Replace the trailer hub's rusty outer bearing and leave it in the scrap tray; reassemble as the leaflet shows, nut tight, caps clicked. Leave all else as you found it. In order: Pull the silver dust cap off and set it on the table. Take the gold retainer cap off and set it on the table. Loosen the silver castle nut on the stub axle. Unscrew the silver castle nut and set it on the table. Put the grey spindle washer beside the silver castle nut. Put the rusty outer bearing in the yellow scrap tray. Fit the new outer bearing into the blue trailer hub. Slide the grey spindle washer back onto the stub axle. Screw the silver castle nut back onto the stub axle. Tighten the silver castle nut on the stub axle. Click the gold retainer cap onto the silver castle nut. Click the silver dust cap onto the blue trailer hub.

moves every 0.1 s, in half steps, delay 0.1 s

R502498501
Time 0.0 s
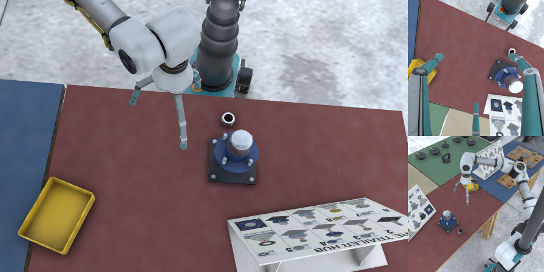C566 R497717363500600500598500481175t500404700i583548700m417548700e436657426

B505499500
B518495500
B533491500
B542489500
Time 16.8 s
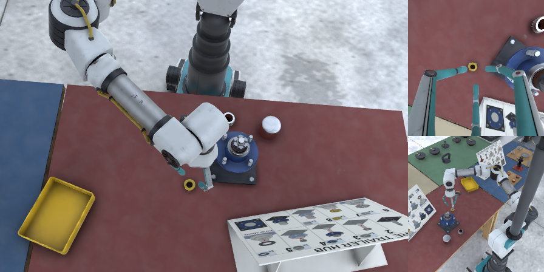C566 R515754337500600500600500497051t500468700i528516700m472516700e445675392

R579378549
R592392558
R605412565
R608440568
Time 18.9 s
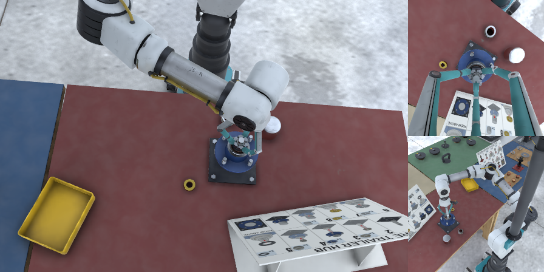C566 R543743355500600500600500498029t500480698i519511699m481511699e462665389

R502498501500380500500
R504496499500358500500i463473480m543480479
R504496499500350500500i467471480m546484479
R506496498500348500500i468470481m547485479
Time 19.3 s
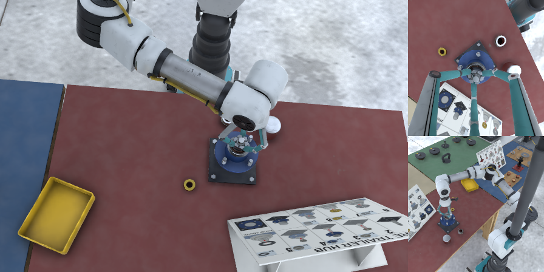C566 R543743355500600500589500546029t500480698i514514698m477507699e461667389

R504496501500346500500
R503496503501346502500i462474479m543479479
R503496503498346501500i459476479m540477480
R501496504498348501500
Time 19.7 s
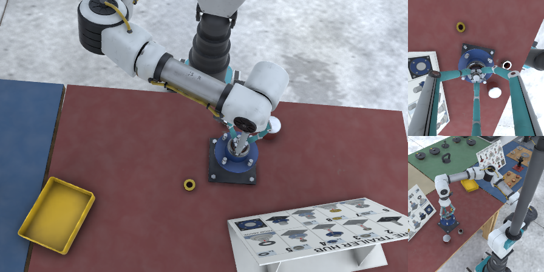C566 R544742355500600501525499597029t500480698i520509699m483512699e461671388

R501496504500348500500
R501496502500348500500i459478479m539477480
R501496502500348500500t500528490i462480482m536479483e501512498
R501496502500348500500t500530488i459478479m539477480
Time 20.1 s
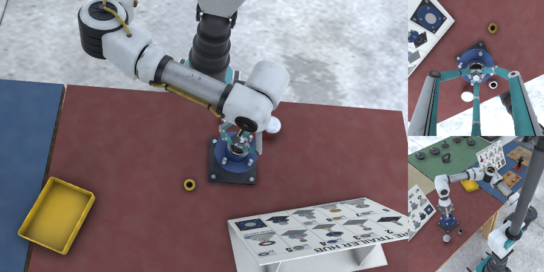C566 R544742355500600500445500584029t500480698i519510699m482511699e461674387

R501496502500348500500t500531488i459477479
R501498502500348500500
R501496502500348500500
R501496502500348500500
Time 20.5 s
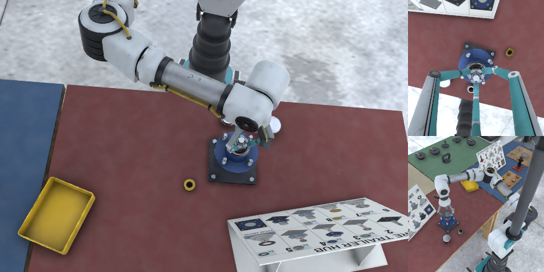C566 R544742355500600500400500506029t500480698i519510699m482511699e461676387

R501496502500348500500
R501496502500348500500
R501496502500348500500
R501496502500348500500
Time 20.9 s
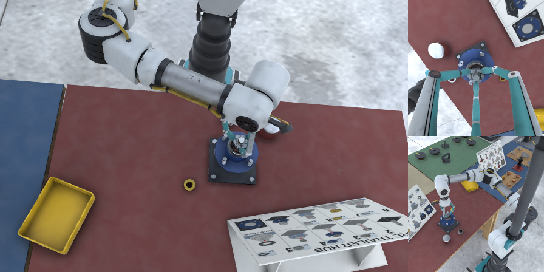C566 R544742355500600500422500438029t500480698i519510699m482511699e461677387

R501496502500348500500
R502496501500346500500i458478479m539477480
R502496499500346500500
R502496501500348500500t500528489i462480481m536478482
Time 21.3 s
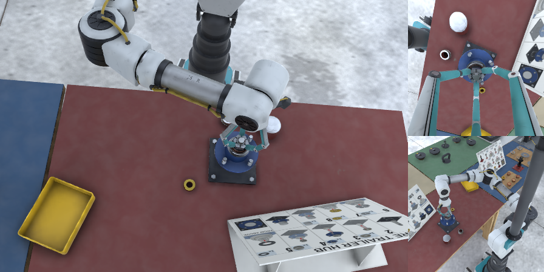C566 R544742355500600500493500400029t500480698i519510699m482511699e461679386

R502498501501372502500t500513496i482490494m517490494
R502498501501404502500t500499500i501500500m500501500
R502498501501442502500i501500500m500501500
Rt500499500i502500500m499501500
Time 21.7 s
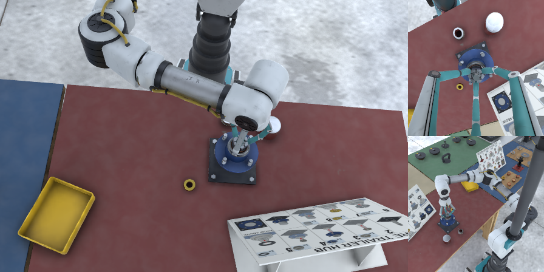C566 R544742355500600500562500422031t500479698i520511699m481511699e461680386

R502498501500488500500t500499500i501500500m499501500
Rt500497500i503501500m498502500
Rt500491501i507504500m494504500
Ri506504500m494503500
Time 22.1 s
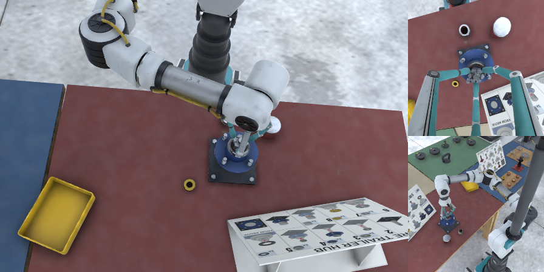C566 R544742355500600500572500430036t500476698i522512699m479513699e461681386

Rt500495501
R502498501500514500500i500501500
R502498501500556500500
R502498501500600500500e497488503
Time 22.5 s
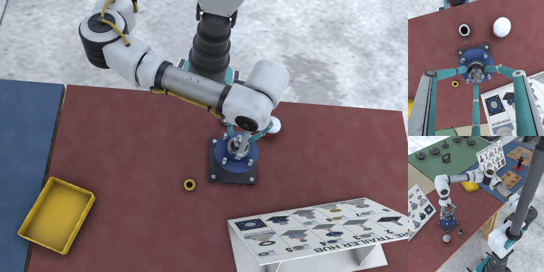C566 R544742355500600500571500430050t500468700i528516699m473516699e461681386

R502498501500632500500
R502498501500646500500
R503498503500650500500
R502498501500652500500
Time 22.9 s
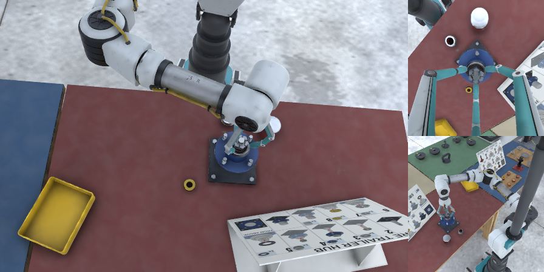C566 R544742355500600500518500402050t500468700i527516699m473516699e461679386

R501498502498652501500
R501498502498654501500
R501498502500654500500
R502498501500654500500
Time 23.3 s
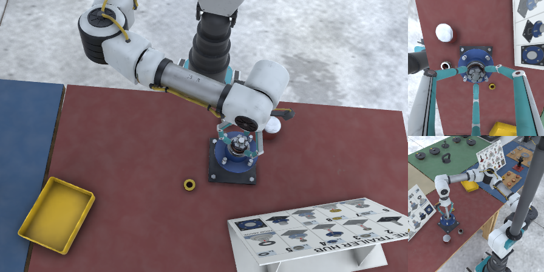C566 R544742355500600500439500421050t500468700i527516699m473516699e461677387

R502498501500652500500
R502498501500652500500
R502498501500652500500
R502498501498652501500
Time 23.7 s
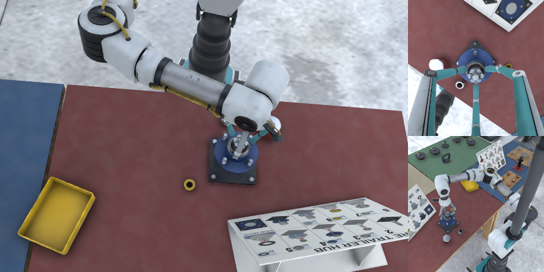C566 R544742355500600500400500492050t500468700i527516699m473516699e461676387

R502498501498652501500
R503498503500652500500e502484501
R503498503500654500500
R502498501500654500500
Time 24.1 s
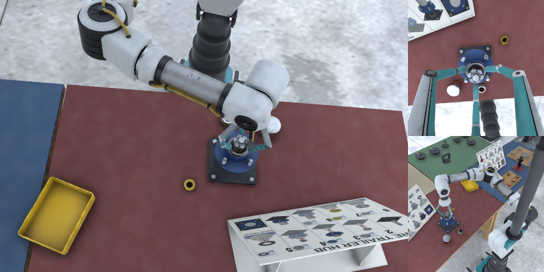C566 R544742355500600500427500569050t500468700i527516699m473516699e461674387

R502496501500654500500
R502498501500652500500
R502498501500652500500
R502498501500652500500
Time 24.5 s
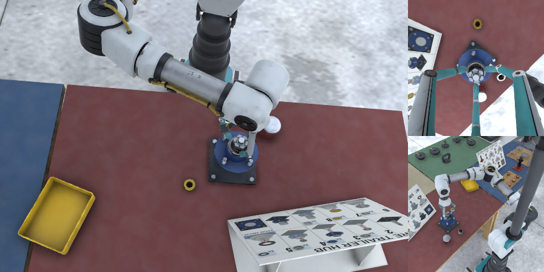C566 R544742355500600500513500599050t500468700i527516699m473516699e461670388

R501498502500652500500
R501498502501648502500t500504500i497498500m503498500
R502498501500634500500t500510500i492495500m508495500
R502498501500610500500t500512500i490494500m510494500e505482503
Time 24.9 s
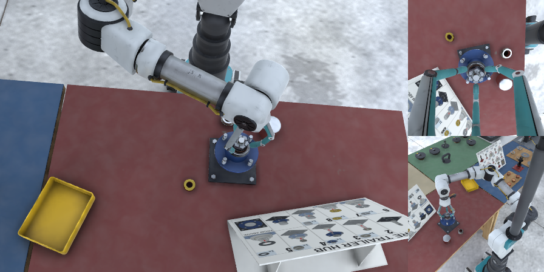C566 R543742355500600500576500566049t500469700i527516699m473515699e461668388

R502498501500570500500t500512500i490494500m510494500
R502498501500536500500t500504498i494497498m505497498
Rt500516494i477488491m521487491
Rt500528488i462480482m535478482
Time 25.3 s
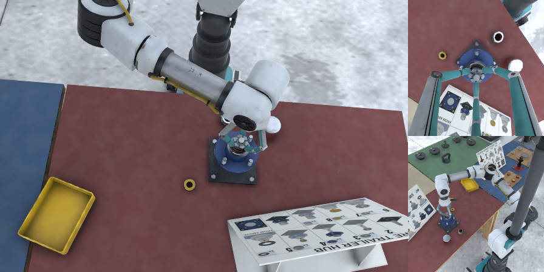C566 R543742355500600500597500523033t500479700i521511700m480512700e462666389

Rt500532486i458478478m539476479
Rt500531487
R503496503500466500500i459478479
R502496501500422500500t500530488
